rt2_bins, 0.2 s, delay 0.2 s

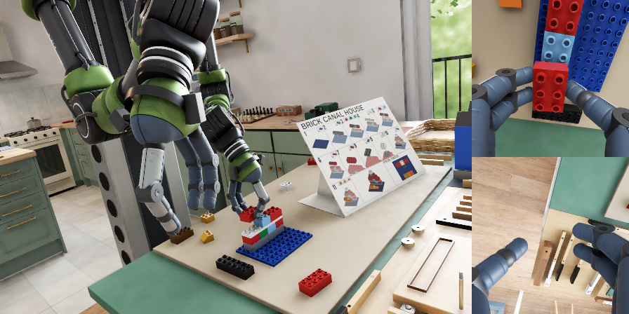R 600 -320 316, 0 0 -100, -33 94 0, 45, tips 0 -32 145, 12 30 146, -12 31 146. L 353 25 114, -4 1 -100, 100 4 -4, 25, tips 0 21 144, 12 -22 146, -12 -22 146. Base. Camera 921 -531 467, -70 67 -25, 71 68 -17

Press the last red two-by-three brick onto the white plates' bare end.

0 128 128 128 128 128 128 163 128 128 128 128 128 128 128 128 128 128 128 128 128 128 128 233 128 128 128 128 128 128 128 128 128 128 128 128
